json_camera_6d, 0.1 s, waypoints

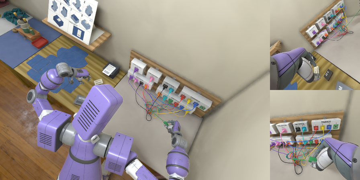R 222 235 1093, -51 0 86, 73 -52 43, 4, tips 15 33 124, 16 59 125, 7 45 63, -10 43 55. L -360 -63 1144, -10 50 86, -79 49 -37, 15, tips 15 -25 124, 15 -68 125, 6 -43 75, -10 -40 67. Base. Camera 1251, 10 -50 -86
{"right": {"position": [0.222, 0.235, 1.093], "rotation": [-0.454, -0.851, -0.263, 0.733, -0.525, 0.432], "gripper": 0.004, "thumb": [0.015, 0.033, 0.124], "index": [0.016, 0.059, 0.125], "middle": [0.007, 0.045, 0.063], "ring": [-0.010, 0.043, 0.055]}, "left": {"position": [-0.360, -0.063, 1.144], "rotation": [0.608, 0.712, -0.350, -0.788, 0.489, -0.374], "gripper": 0.015, "thumb": [0.015, -0.025, 0.124], "index": [0.015, -0.068, 0.125], "middle": [0.006, -0.043, 0.075], "ring": [-0.010, -0.040, 0.067]}, "base": [0.000, 0.000, 0.000]}

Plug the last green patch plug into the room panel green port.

{"right": {"position": [0.294, 0.233, 1.089], "rotation": [-0.181, -0.972, -0.153, 0.934, -0.218, 0.282], "gripper": 0.000, "thumb": [0.017, 0.042, 0.122], "index": [0.018, 0.050, 0.121], "middle": [0.006, 0.044, 0.064], "ring": [-0.010, 0.043, 0.056]}, "left": {"position": [-0.360, -0.063, 1.144], "rotation": [0.610, 0.711, -0.350, -0.787, 0.492, -0.371], "gripper": 0.016, "thumb": [0.015, -0.025, 0.125], "index": [0.016, -0.068, 0.126], "middle": [0.006, -0.043, 0.074], "ring": [-0.010, -0.041, 0.066]}, "base": [0.000, 0.000, 0.000]}
